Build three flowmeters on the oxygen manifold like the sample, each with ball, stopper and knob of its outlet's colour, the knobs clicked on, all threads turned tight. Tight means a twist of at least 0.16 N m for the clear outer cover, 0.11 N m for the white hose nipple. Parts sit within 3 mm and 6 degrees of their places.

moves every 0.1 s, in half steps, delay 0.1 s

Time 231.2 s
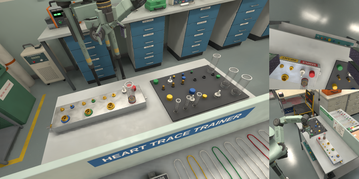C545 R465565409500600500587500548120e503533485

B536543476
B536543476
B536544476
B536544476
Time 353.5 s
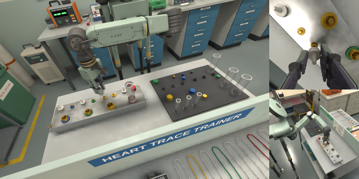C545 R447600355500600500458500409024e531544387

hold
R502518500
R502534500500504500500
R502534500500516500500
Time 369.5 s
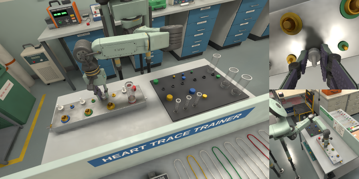C545 R447610355500600500401500511024e533558382

R500500500500614500500
R500500500500614500500
R500500500500614500500
R500500500500612500500e498496500
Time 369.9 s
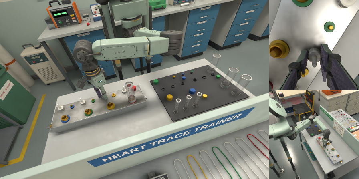C545 R447610355500600500440500580024e533563381

R502500500500614500500
R502500500500612500500
R502500500500616500500e500502500
R502500500500614500500e503486505
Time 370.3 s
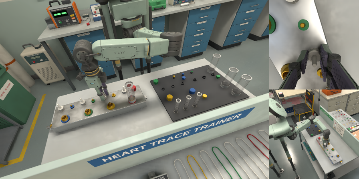C545 R447611355500600500507500600024e532564381

R502500500498612500500
R502500500500614500500
R502500500500616500500e500502500
R502500500498612500500e503486505
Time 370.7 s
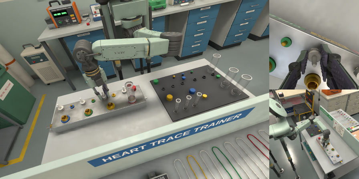C545 R447611355500600500584500554024e532564381

R502500500500612500500
R502500498500616500500
R502500500500614500500e502492502
R500500498500604500500
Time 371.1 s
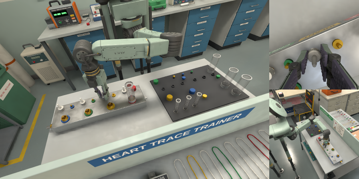C545 R447611355500600500597500475024e532564381

R500500498500570500500
hold
hold
hold
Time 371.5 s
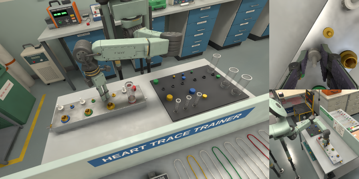C545 R447611355500600500573500431024e532564381

R500500498500500500510
R500500498500500500509
hold
R500500500
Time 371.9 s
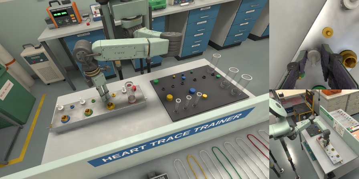C545 R447611355500600500572500431028e532564381

hold
hold
R500500500500474500500e503486505
R500500500500430500500
R500498500500400500500
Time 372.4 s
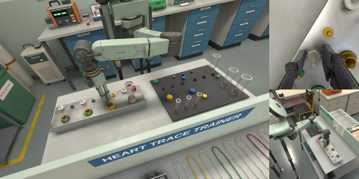C545 R447611355500600500577500436033e532563381

R500498500500390500500
R500500500500388500500
R500500500500386500500
R500500502500388500500
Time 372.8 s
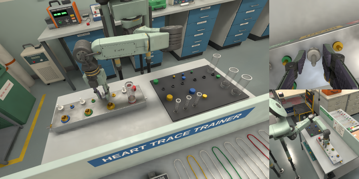C545 R447611355500600500600500508033e533557383

R500500500500388500500
R500500500500386500500
R500500500500386500500
R500500500500388500500e500494502
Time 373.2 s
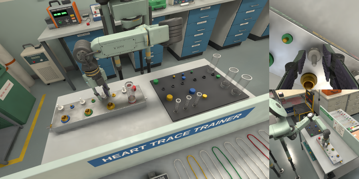C545 R447611355500600500562500578033e532550384

R500500500500388500500e502502500
R500500500500386500500
R500500500500388500500e502502500
R500498500498386500500
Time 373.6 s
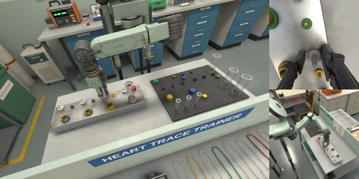C545 R447611355500600500486500599033e532548385

R500502500500388500500e503512496
R500500500500388500500e502506498
R500500500500386500500e498498500
R500498500500388500500e500500500
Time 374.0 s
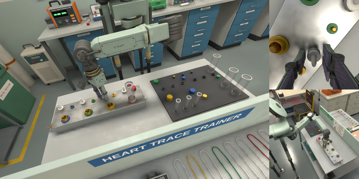C545 R447611355500600500424500565033e532549385

R500500500500386500500e500500500
R500502500500386500500e500500500
R500500500500386500500e500500500
R500500500500388500500e500494502
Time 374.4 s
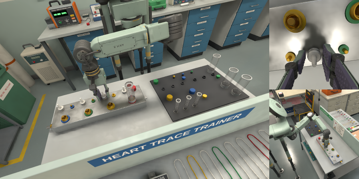C545 R447611355500600500402500478033e532548385

R500500500500388500500e500500500
R500500500500410500500e503512496
R500500500500454500500
hold
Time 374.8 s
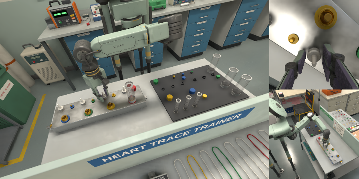C545 R447611355500600500444500417033e532549385

R500500500500498500500
R500500500500500500484
hold
hold
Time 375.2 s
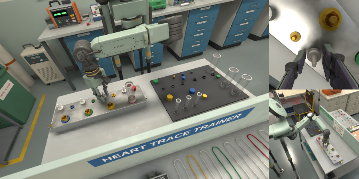C545 R447611355500600500449500414033e532549385

hold
hold
hold
hold
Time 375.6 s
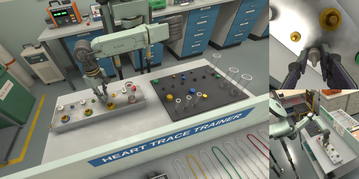C545 R447611355500600500448500414025e532549385

R500500500500500500490
R500500500500524500500
R500500500500566500500
R500500500500596500500
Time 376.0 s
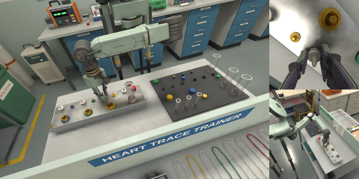C545 R447611355500600500444500417024e532550385

R500500500500608500500
R500500500500606500500
R500500500500606500500e500536490
R500500500500610500500
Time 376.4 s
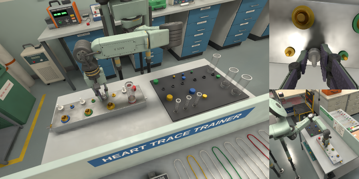C545 R447611355500600500403500476024e533555383

R500500500500608500500
R500500500500610500500
R500500500500608500500
R500500500500608500500
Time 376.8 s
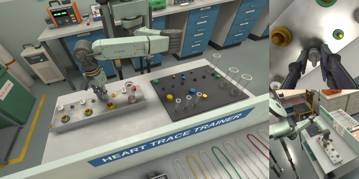C545 R447611355500600500410500544024e533561381

R500500500500610500500e500510498
R502500500500610500500e502492502
R502500500500608500500
R502500500500610500500
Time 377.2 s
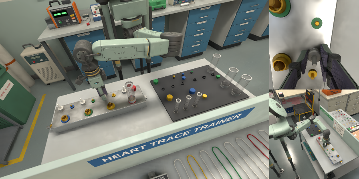C545 R447611355500600500476500597024e533563381

R502500500500610500500e500502500
R502500500500610500500e501484504
R502500500500610500500
R502500500500608500500
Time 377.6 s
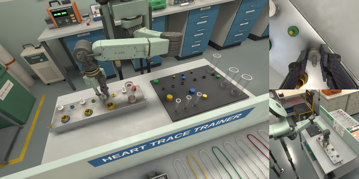C545 R447611355500600500552500585024e533563381

R502500500500608500500e496506497
R502500500498608500500e503486505
R502500498498608500500
R502500498500598500500
